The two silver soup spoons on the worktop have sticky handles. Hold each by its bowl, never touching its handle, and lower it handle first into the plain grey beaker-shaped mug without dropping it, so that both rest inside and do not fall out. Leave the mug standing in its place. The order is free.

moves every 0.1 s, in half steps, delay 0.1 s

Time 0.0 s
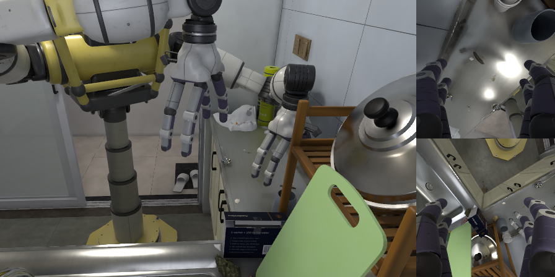C527 R496591439500600500544500590202t529383735i529616735m471616735r471384735e383526409 L576648481500600500420500439202t529617735i529383734m471383734r471617734e583611589

hold
R491500496
R477498488
R456496476
R434494465
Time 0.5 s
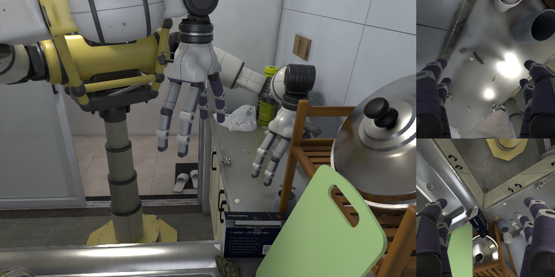C527 R493591437500600500544500590202t529383735i529616735m471616735r471384735e381526408 L576648481500600500421500439202t529617735i529383734m471383734r471617734e583611589

R419492460
R412492455
R407492452
R405492451
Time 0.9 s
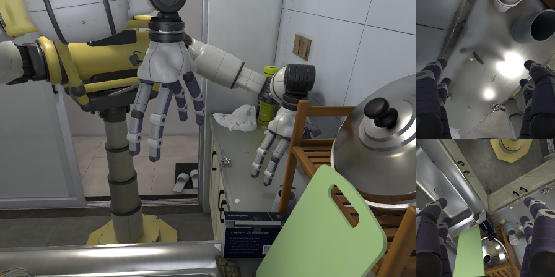C527 R476590428501600499544500590202t529383735i529616735m471616735r471384735e365527401 L576648481500600500420500439202t529617735i529383734m471383734r471617734e583611589

R405490451
R407490452
R406484454
R408478455
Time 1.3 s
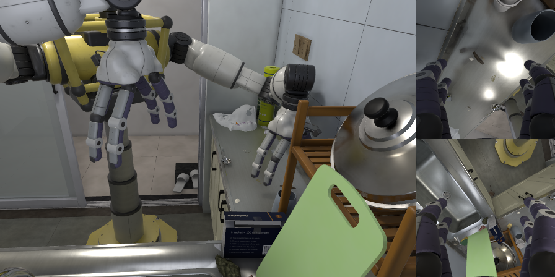C527 R456588418502600500544499590202t529383735i529616735m471616735r471384735e344529395 L576648481500600500421500439202t529617735i529383734m471383734r471617734e583611589

R411466457
R414452459e425478506
R426436467e435448520
R440422476e454444523
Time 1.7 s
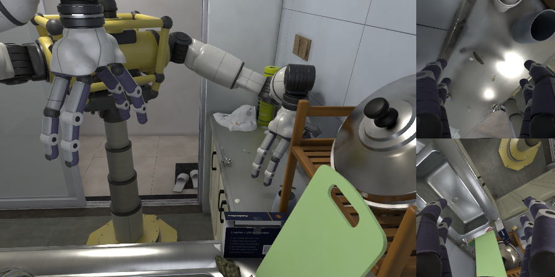C527 R437580409502600500544499590202t529383735i529616735m471616735r471384735e325528394 L576648481500600500421500439202t529617735i529383734m471383734r471617734e583611589

R453416481e468444524
R464418486e475432531
R473430490e479426536
R482448495e488444530
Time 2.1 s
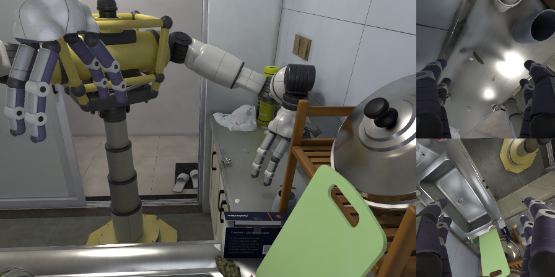C527 R428563405501600501544499590202t529383735i529616735m471616735r471384735e315516399 L576648481500600500421500439202t529617735i529383734m471383734r471617734e583611589

R489470495
hold
hold
hold
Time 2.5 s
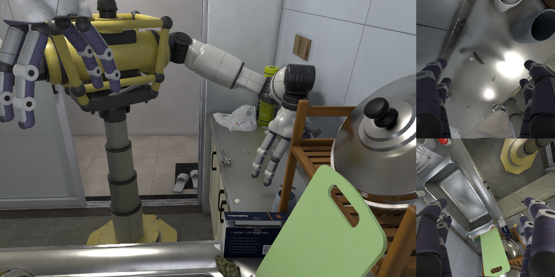C527 R426558404500600501544499590202t529383735i529616735m471616735r471384735e313509403 L576648481500600500421500439202t529617735i529383734m471383734r471617734e583611589

hold
R500500500 L465512470e502476482
L428524442e503452462
L408528432e501438446
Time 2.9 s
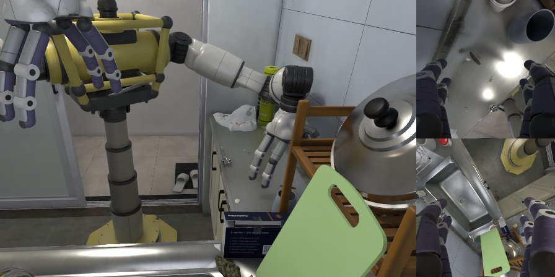C527 R426557404500600500544500590202t529383735i529616735m471616735r471384735e313509403 L571650477500600500421500439202t529617735i529383734m471383734r471617735e583610588

L406522439502504501500e498436444
L398508463506510509500e497428448
L392492490510514514500e500422460
L391482511514516516500e497418460
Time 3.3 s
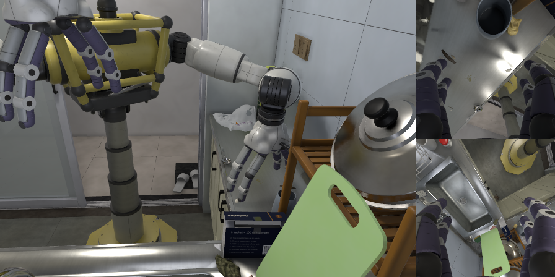C527 R426558404500600500544500590202t529383735i529616735m471616735r471384735e313509403 L550654467499600506418502443202t529617735i529383734m471383735r471617735e583596575

L393480522518518516500e492414457
L407480523518518516500e490418463
L426482519515514514500e489440469
L448486514512510510500e489460476
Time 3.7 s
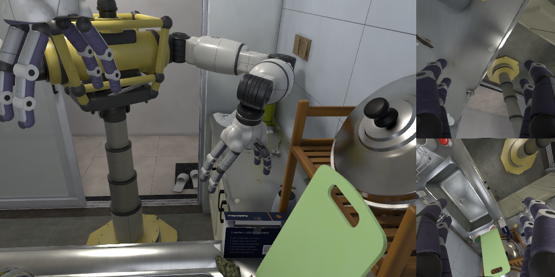C527 R426558404500600500544500590202t529383735i529616735m471616735r471384735e313509403 L529650471492598518411502454202t529617735i529383735m471383735r471617735e581578565

L467492510509506508500e492466483
L481494504e497472493
Re501506498 Le500492500
hold
